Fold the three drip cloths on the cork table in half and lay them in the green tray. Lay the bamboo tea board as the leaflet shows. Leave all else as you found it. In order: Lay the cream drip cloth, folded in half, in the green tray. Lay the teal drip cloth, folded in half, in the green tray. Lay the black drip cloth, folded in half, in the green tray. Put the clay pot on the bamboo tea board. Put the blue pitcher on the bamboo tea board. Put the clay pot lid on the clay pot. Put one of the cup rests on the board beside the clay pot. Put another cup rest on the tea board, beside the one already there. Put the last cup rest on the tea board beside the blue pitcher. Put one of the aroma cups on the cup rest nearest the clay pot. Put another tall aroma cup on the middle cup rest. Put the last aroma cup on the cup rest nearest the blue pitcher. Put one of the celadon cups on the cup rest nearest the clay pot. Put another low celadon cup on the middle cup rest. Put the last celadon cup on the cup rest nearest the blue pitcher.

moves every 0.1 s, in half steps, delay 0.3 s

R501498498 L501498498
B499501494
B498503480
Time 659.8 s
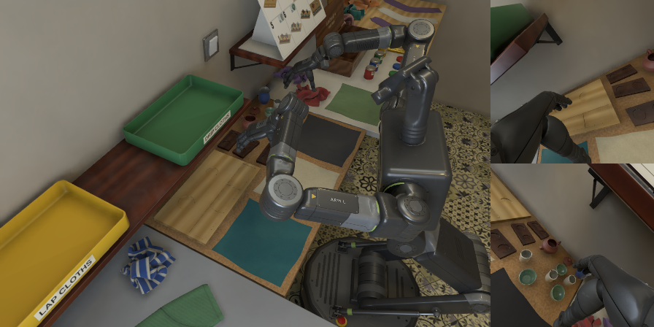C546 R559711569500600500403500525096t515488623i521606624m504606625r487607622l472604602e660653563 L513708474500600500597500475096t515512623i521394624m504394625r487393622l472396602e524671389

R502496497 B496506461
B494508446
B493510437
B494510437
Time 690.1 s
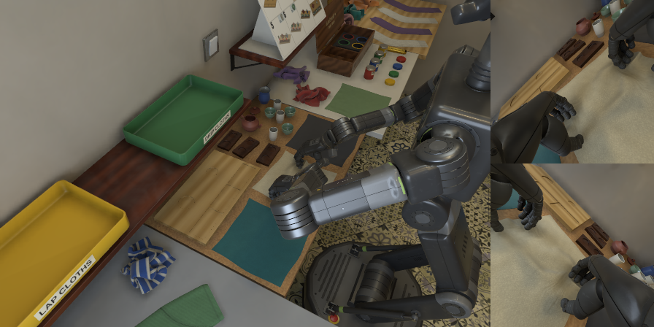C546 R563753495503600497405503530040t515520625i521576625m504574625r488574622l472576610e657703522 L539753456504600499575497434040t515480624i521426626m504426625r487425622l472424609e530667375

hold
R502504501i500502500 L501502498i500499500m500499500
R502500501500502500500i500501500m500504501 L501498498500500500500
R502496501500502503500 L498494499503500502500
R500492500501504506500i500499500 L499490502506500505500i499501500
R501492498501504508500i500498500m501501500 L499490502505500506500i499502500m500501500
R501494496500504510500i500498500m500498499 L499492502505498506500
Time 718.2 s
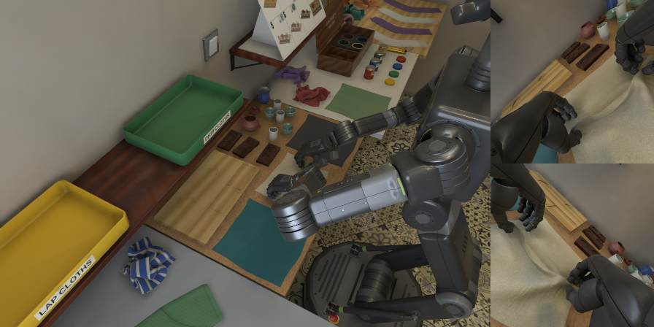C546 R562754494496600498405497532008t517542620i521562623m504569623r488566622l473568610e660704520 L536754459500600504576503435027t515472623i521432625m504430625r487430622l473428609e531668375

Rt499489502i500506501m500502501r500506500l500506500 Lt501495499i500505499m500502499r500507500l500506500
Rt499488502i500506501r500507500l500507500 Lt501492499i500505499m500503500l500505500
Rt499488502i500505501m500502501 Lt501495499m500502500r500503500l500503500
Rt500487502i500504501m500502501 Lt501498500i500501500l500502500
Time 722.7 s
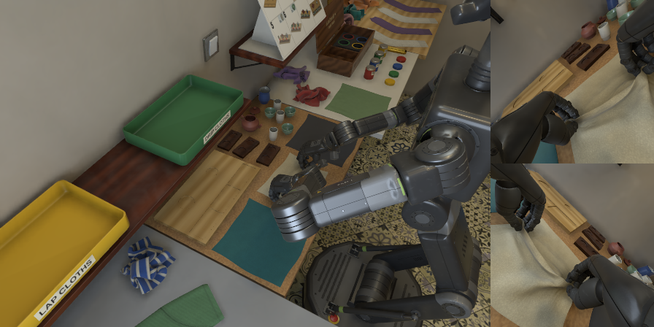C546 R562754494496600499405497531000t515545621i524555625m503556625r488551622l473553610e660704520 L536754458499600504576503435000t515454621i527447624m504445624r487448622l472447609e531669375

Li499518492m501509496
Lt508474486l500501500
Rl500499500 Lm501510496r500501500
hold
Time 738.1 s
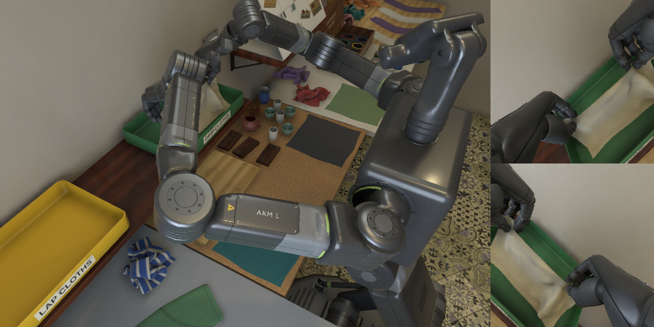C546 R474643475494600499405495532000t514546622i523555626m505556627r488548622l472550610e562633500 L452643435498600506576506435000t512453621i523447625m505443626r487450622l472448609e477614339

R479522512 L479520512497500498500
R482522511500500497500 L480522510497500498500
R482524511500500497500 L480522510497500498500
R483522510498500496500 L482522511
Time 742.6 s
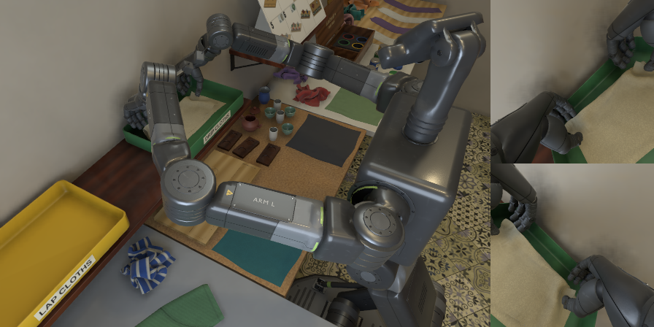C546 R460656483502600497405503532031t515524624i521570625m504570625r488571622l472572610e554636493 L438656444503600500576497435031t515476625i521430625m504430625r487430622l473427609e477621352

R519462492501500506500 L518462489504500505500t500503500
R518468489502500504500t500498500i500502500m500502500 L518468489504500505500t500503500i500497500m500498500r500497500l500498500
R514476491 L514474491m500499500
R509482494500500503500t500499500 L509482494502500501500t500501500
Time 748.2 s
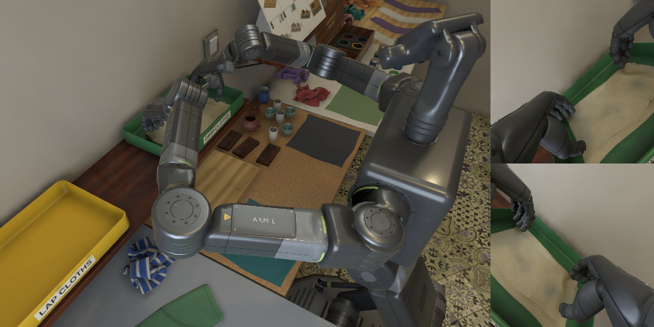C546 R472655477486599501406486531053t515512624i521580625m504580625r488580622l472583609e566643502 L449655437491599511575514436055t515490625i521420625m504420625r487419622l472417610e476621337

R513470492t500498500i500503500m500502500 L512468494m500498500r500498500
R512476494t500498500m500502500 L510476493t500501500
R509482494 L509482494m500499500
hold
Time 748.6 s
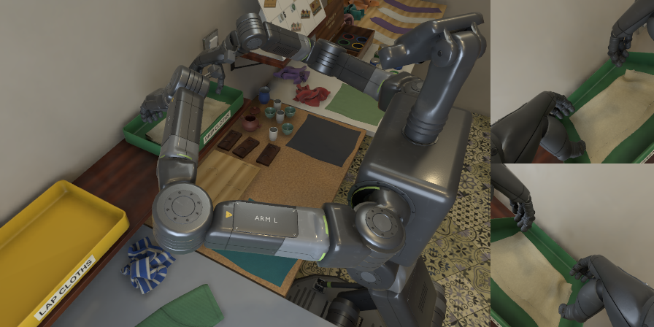C546 R474647477486599501406486531058t515510624i521583625m504583625r487584622l472586609e565639502 L451647436491599511575514436060t515491624i521416625m504416625r487416622l472413609e477617336

hold
R501496498
hold
hold
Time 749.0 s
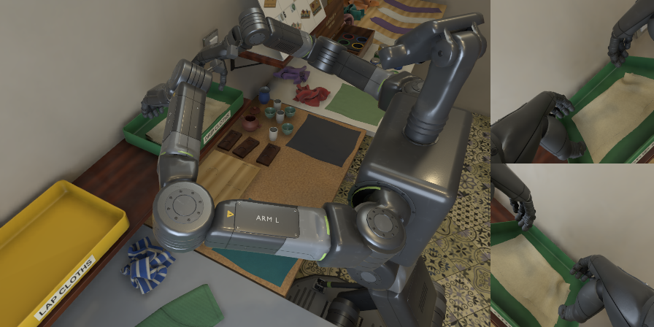C546 R475644476486599502406486531062t515509624i521586625m504585625r487586622l472588609e565637502 L452644435491599511575514436062t515491624i521415625m504415625r487414622l472412609e477616336

hold
R504498498
hold
R504498498
R502498497
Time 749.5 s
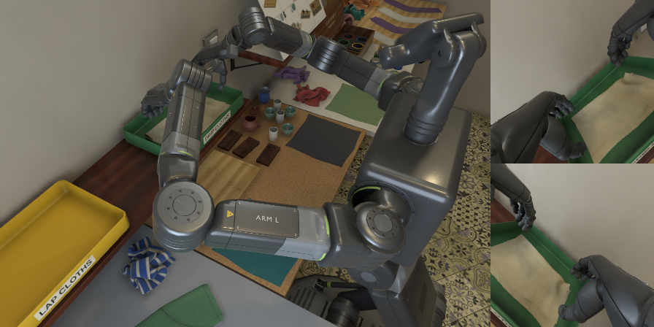C546 R475644476486599502406486531062t515508624i521586625m504585625r487586622l472588609e565637502 L452644435491599511575514436062t515492624i521415625m504415625r487414622l472412609e477616336

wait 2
R516492489502500501500t500499500m500501500r500501500 L516492492502500501500t500501500i500499500m500499500r500499500l500499500
R532486481502500504500t500498500i500501500m500502500r500502500l500501500 L532486484t500502500i500498500m500498500r500498500l500498500
R553482470 L553480472504500505500
R566482462501502506500t500498500i500502500m500502500r500502500l501500501e525496516 L566480465504500505500t500502500i500498500m500498500r500498500l501499500e505488464
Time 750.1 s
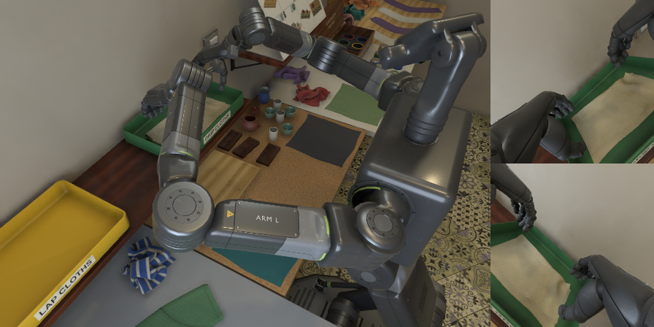C546 R475644475486599502406486531062t515508624i521586625m504585625r487586622l472588609e565637502 L452644435491599511575514436062t515492624i521415625m504415625r487414622l472412609e477616336

R570486457502500507500t500498500i500502500e525496516 L573486460504500505500t500502500l500498499e506486462
R571490456502500507500i500502500m500502500r500502500l501500500 L574490461505500504500i500498500m500498500r500498500e506488465
R572496457504500505500l500502499 L574498461505500504500i500499500m500499500e505496466
R574502458502500504500 L574502458505500504500e506498469
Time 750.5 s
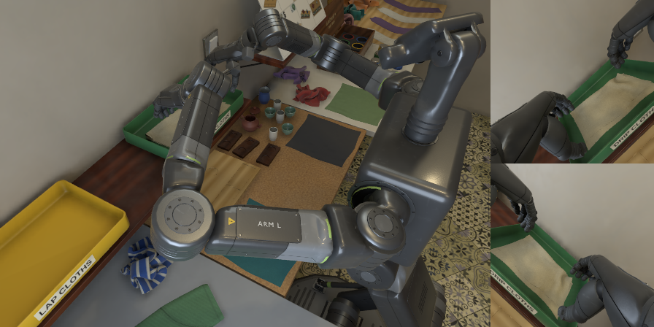C546 R485641469482598503407482532066t515506625i521587625m504587625r487588622l473589609e568637504 L462641430488598513575518436066t515493624i521413625m504413625r487412622l473411609e477615331

R578510456502500504500 L578510456502500504500l501501501e506496472
R580518457501500506500l500499501 L581518456502500504500
R572526461e520506510 L570526460502500504500l500501500
R557532468500500503500l500499500e525492514 L557532468502500504500l500499500
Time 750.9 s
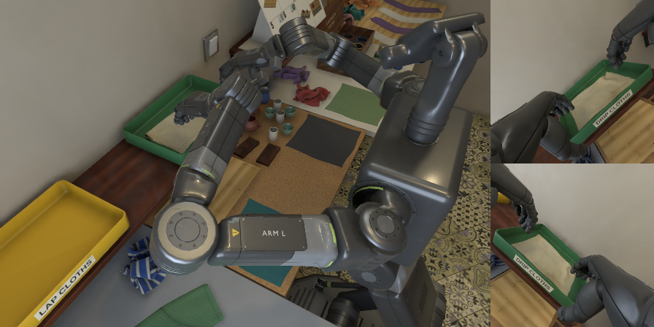C546 R499641461478597505408478531068t515505625i521588625m504589625r487589622l473590608e573637507 L477641422485597517574523437068t515495624i521412625m504411625r487411622l472409608e479613324

R536542479l500501500e520496507 L536542479500500500500
R521552486500500497500e514514505 L521554486l500499500
R508566489l500501500e510534503 L510564490498500496500
R504578488498500496500 L506578489496500495500
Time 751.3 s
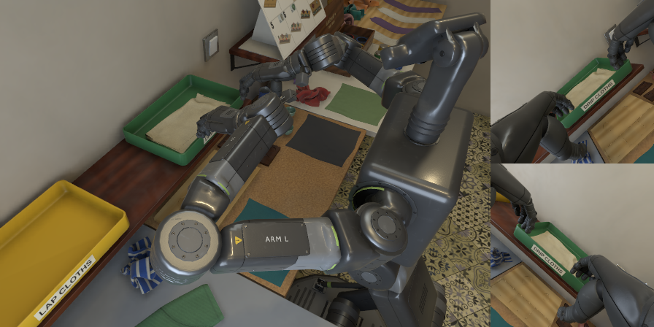C546 R512646454475597506409474531068t515505625i521588625m504589625r487589622l473589609e577638509 L489646415481596519574526438068t515495624i521412625m504411625r487411622l473409609e479613320

R504586488498500496500 L503586490
R504588488498500496500 L504590488497500498500
R504588488498500496500 L505588486497500498500e497548498
R506584489499500494500e509530494 L507584488497500498500e498544493
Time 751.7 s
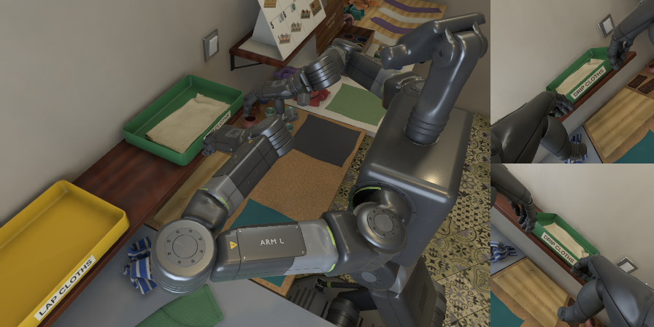C546 R513660452477597505408476532068t515505625i521588625m504589625r487589622l473591609e580643510 L491660413484597517574523437068t515495624i521412625m504411625r487411622l473409609e478619320

R507582488499500494500e512542494 L505582486496500495500e500544493
R507578488499500494500 L505578486496500495500e502546494
R508578483498500493500 L506576485496500495500e503542492
R508578483498500493500e511554486 L509578484495502496500
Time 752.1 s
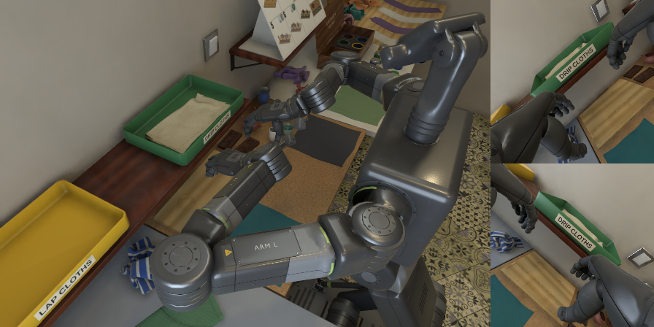C546 R514677450480598504407480532068t515505625i521588625m504589625r487589622l473590609e582652509 L492678411486598515575521437068t515495624i521412625m504411625r487411622l473409609e477629319

R508578483496498495500 L508578483496500495500
R508578483496498495500 L508578483496500495500
R508576483499500494500l500501500 L508576483495500494500
R509576482499500494500 L510576483494500495500e505536494
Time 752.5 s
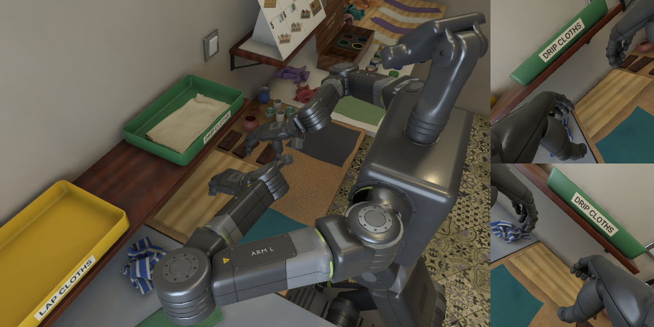C546 R515693447485599502406485532068t515505625i521588625m504589625r487589622l473590609e584661507 L493693408489599512575516436068t515495624i521412625m504411625r487411622l473409609e478638317

R510576483498500493500 L510574483495500496500e507534498
R512576484498500493500 L512576484496500495500e508536496
R515574484498500496500 L515574484496500495500e509538494
R517574480498500496500 L517576480e511540496
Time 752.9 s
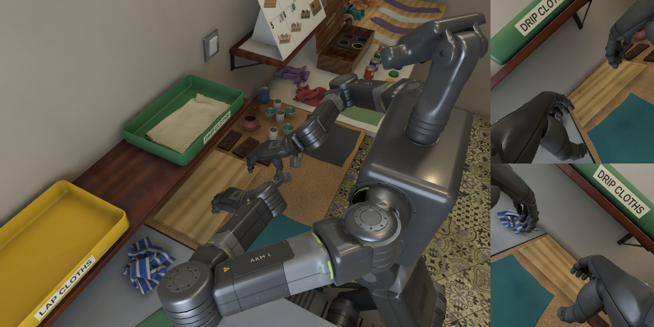C546 R517709443488599501406489531068t515505625i521588625m504589625r487589622l473590609e586671503 L495709404493599509576511436068t515495624i521412625m504411625r487411622l473409609e479646316

R520574480498500496500 L520574480497500498500e512542497
R523574480498500496500 L523574480498500496500e512540497
R524572481498500496500 L526572479496500495500e513538500
R526570479498500496500 L526570479e513536500
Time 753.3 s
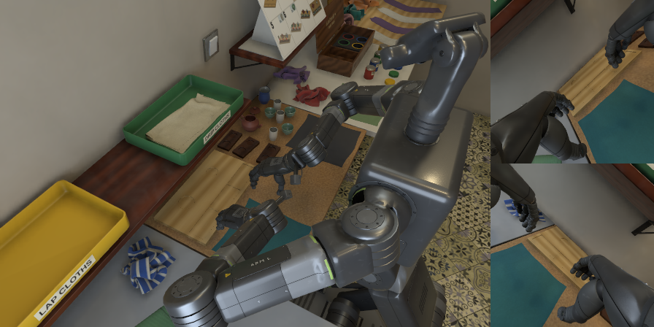C546 R520724440492600500405493532068t515505625i521588625m504589625r487589622l473590609e589677500 L497724401496600507576507435068t515495624i521412625m504411625r487411622l473409609e481653315

R524562481500500497500 L524562481497500498500
R522554481500500497500 L523554482
R518540486500500497500 L517540488498500499500
R512528491 L513528490498500499500
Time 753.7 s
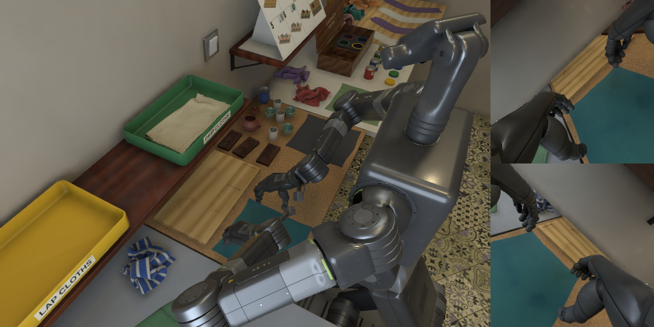C546 R524738436495600499405496532068t515505625i521588625m504589625r487589622l473590609e592683497 L502738397499600505576504435068t515495624i521412625m504411625r487411622l473409609e483661315

R508516496 L506514495
hold
hold
hold
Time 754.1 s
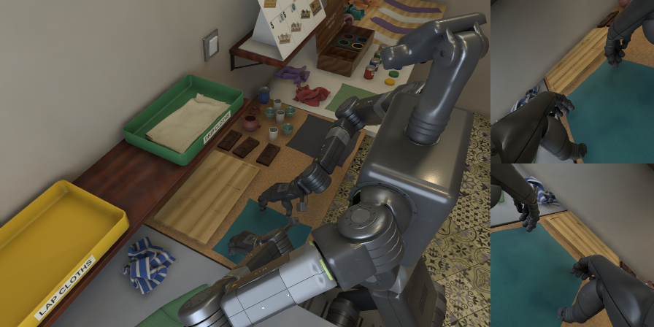C546 R527746433497600498405498532068t515505625i521588625m504589625r487589622l473590609e594688494 L505746394500600503576502435068t515495624i521412625m504411625r487411622l473409609e486666315

hold
hold
R499498502
R498498503 L499498502
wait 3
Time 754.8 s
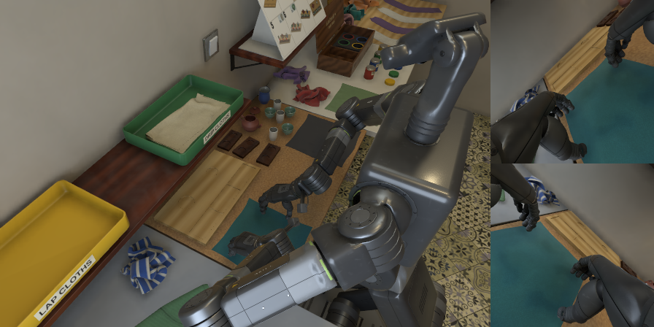C546 R528746433497600498405498532068t515505625i521588625m504589625r487589622l473590609e594688493 L505746394500600503576502435068t515495624i521412625m504411625r487411622l473409609e486667314

R500504500e494496501 L499504502
R501508498 L499508502
R501514498 L500516503
R501520498 L500520503
R500524500 L500522503
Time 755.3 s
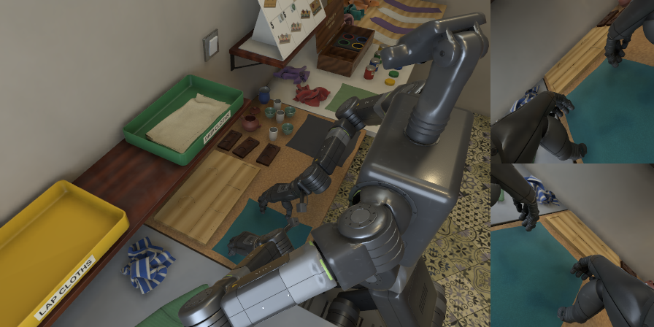C546 R527747434497600498405498532068t515505625i521588625m504589625r487589622l473590609e594688494 L505747394500600503576502435068t515495624i521412625m504411625r487411622l473409609e486667315

R500522500 L499520502
R500518500 L499518502
R501516498 L499516502e500504507
R500512500 L499512502
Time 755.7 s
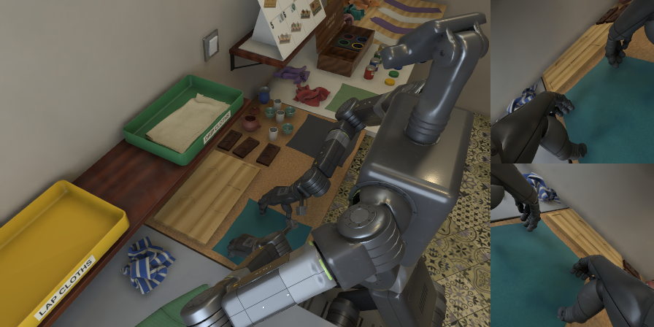C546 R527750433497600498405498532068t515505625i521588625m504589625r487589622l473590609e594689493 L505750395500600503576502435068t515495624i521412625m504411625r487411622l473409609e486669316

R502508501 L499508502
R502510501 L500508500
Rt501500500
R502508501500500500500 Lt501499501
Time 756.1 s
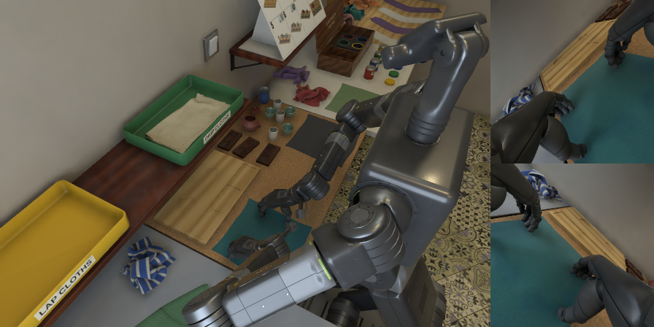C546 R527753433497600498405498532069t514505624i521588625m504589625r487589622l473590609e594690492 L504753395500600503576502435069t514496624i521412625m504411625r487411622l473409609e487670317

R503508502t502500500 Lt502498501
hold
Rt501504500i500498500m500499500r500495500l500496500 Lt501495500i500502500m500501500r500505500l500504500
Rt501512500i500494500m500497500r500493500l500495500 Lt502485500i500507500m500504500r500506500l500506500
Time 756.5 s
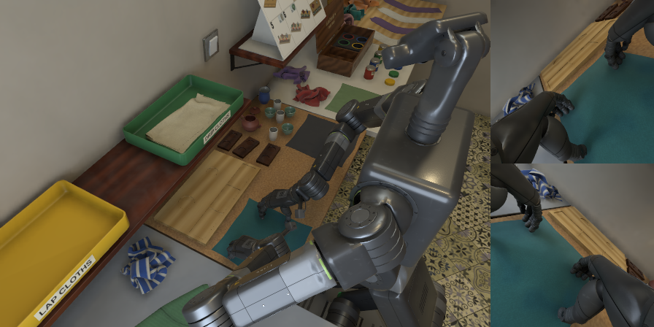C546 R527753433498600498405498532069t514505624i521588625m504589625r487589622l473590609e594690492 L504754395500600503576502435070t514496624i521412625m504412625r487411622l473409609e487670317

Rt501519500i500490500m500495500l500496500 Lt502475498i499512500m500507500
Rm500494500r500496500l499499499 Lt502471497i499513499m500508499r500504500l500502500
Rt502520499i500492500m500493500r500497500l499500498 Lt503471496i500512499m500510499r500505500l500504500
Rt502514499m500495500r500495500l499498498 Lt502483497i500509499m500510499r500510500l500509500
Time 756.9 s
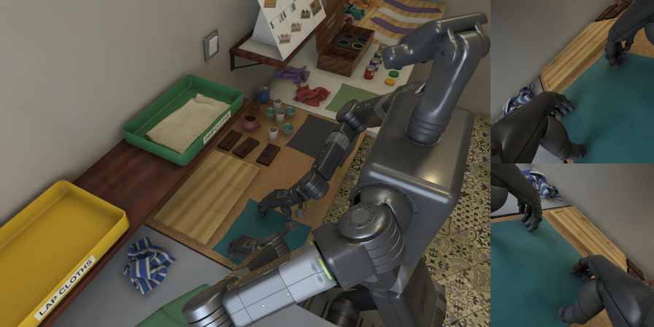C546 R527753433498600498405499531065t514506624i521585625m504588625r487584622l474583611e594689492 L505753395500600503576501435065t514494624i521416625m504413625r487415622l473415609e486670317

Rt502511499m500496500r500494500l499496498 Lt501495499i500505499m500506500r500507500l500507500
Rt501507499m500496500r500493500l499495499 Lt499510502i500498500m500500501r500501500l500501501
Rt501505500m500496500l500496500 Lt499520503i500491501m500494501r500494500l500494500
Rt501504500r500496500l500497500 Lt499521502i500489501m500493501r500492500l500493500
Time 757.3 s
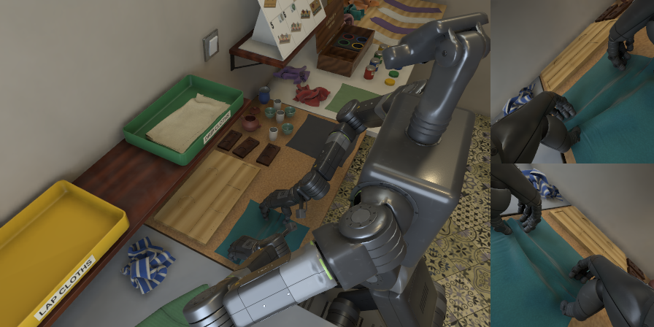C546 R528753433498600497405499531047t514517624i521575625m504581625r487579622l473580610e595690492 L504754395500600503576503435024t516466621i521429625m504424624r487423622l473422609e487670317

Rt501503500 Lt499521502i500489501m500493501
Rl500498500 Lt499519501m500495500
Rt500502500r500499500 Lt500518501i500499500m500496501l500499500
Lt500517501m500499501
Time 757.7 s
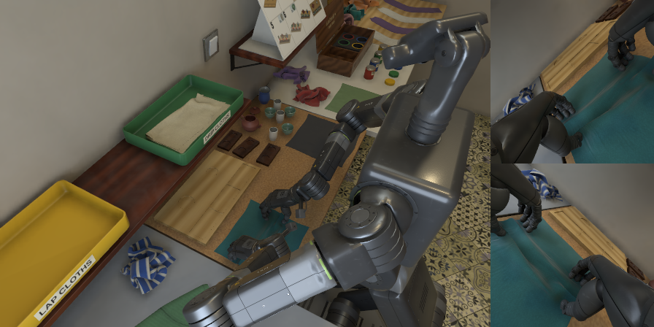C546 R527753433498600498405499531044t515517624i521575625m504577625r487573622l472575609e594689492 L504754395499600504576503435043t515478623i521420625m504420625r487418622l473417609e487670317

Rt500502500i500501500l500501500 Lt500513501i500503500m500503500r500502500l500502500
Rt501500500i500503500m500501500r500504500l500504500 Lt500498500i500501500m500501499r500504500l500504500
Rt500498500i500505500m500503500r500508500l500508500 Lt501485499i500504500m500503499
Rt500497500r500509500l500508500 Lt501475496i500509499m500504499
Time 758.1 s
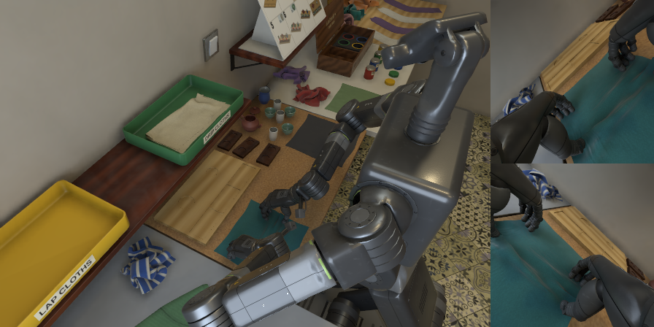C546 R527753433498600497405499531044t515516624i521575625m504577625r487572622l472573609e594689492 L504753396500600503576502435057t515489624i521417625m504416626r487417622l472415609e486670317

Rm500503500 Lt502473495i500511499m500505499r500502500l500501500
Rt500496500 L496508499t502480497i500507499m500505500r500503500l500503500
Rt500499501i500498500m500499500r500498500l500499500 Lt501495499i500503500m500502500
Rt500501501i500499500m500500501 Lt499509503i500499501m500500501r500501500l500501500
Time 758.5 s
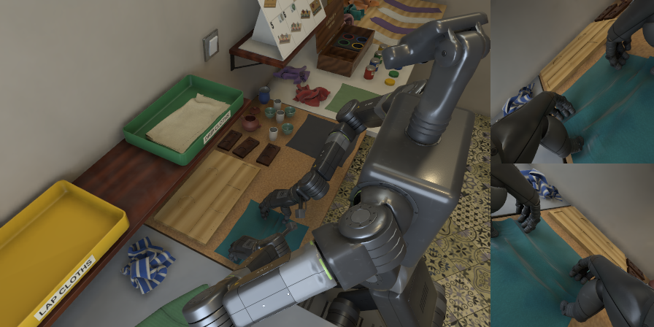C546 R527753433497600498405498532048t515516624i521580625m504579625r487580622l472582609e594689492 L505754395501600503576501435039t515476623i521424625m504420624r487421622l472419609e487670317

Rt500506500i500497500m500499500r500494500l500494500 Lt499518503i500495501m500498501r500499500l500498500
Rt501511499i500496500m500498500 Lt499519503i500494501r500498499
Rt501512499i500495500 Lt499519502m500498501
R500508503t501509499m500498500r500498500l500498500 Lt499518502i500496500
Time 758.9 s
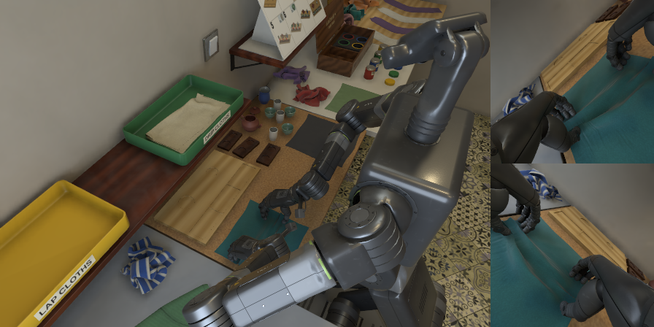C546 R527753433498600498405498532049t515515624i521579625m504580625r487579622l472581609e594689492 L504754395499600504576503435027t516468622i521427625m504424624r487423622l472421609e487670317

Rt501506500i500499500m500498500r500497500l500498500 Lt499518502i500499500
Rm500498500l500497500 Lt499517501
Rt500503500 Lt499516501
Rr500498500 Lt499515500
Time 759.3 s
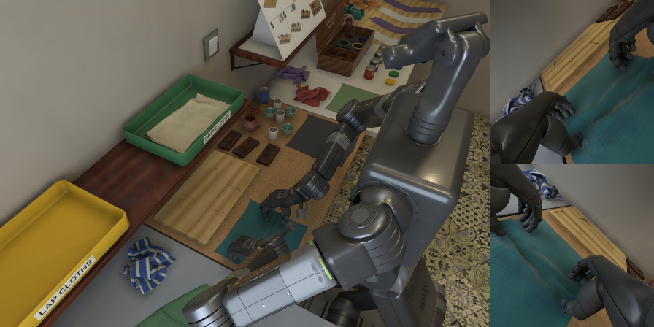C546 R527753433498600498405498531041t515520624i521574625m504578625r487574622l472576609e595690492 L504753396499600504576503435042t515478623i521421626m504422625r487421621l472420609e487670317

Rt500502500i500501500m500499500r500499500 Lt500501501i500501500m500501500r500504500l500504500
Rt500501500r500502500l500502500 Lt501490499i500505499m500503499r500506500l500506500
Rt500499500i500502500r500505500l500504500 Lt502480497i500510499m500505499l500505500
Rt500498500l500505500 Lt502476494i500512498m500507498
